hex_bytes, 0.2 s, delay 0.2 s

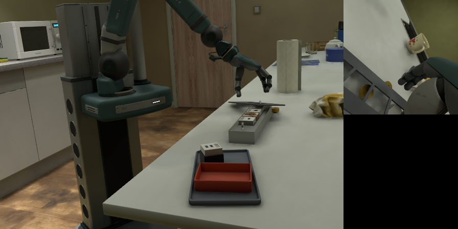R 266 235 1190, 10 97 -22, 99 -8 10, 82, tips 15 -4 124, 21 93 126, 5 93 125. Base. Camera 318, -2 24 97, 100 8 0

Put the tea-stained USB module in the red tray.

5F177C8458908579675758008708028008078008007DD801800800800
